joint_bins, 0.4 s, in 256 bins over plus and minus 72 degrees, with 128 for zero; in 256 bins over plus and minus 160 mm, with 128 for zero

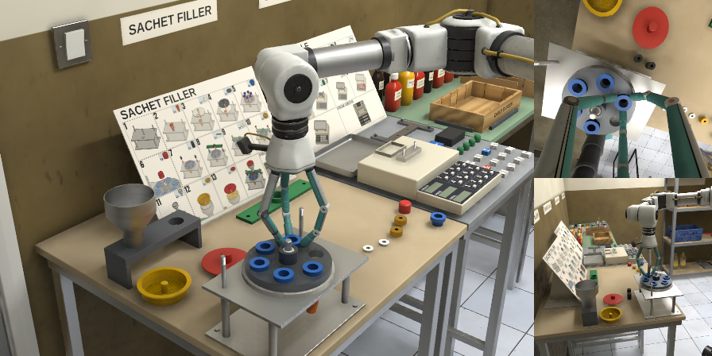R joints 82 62 -85 92 -95 89 -19, 519 -325 140, -1 -1 -100, -64 -77 2, 28, tips 0 -19 199, 17 11 199, -19 11 199. Torso joints 428. Base. Camera 371 715 776, 16 -88 -44, -98 -18 -1

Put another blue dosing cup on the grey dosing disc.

128 128 128 128 128 128 128 50 128 123 128 132 129 128 125 130 128 128 128 128 128
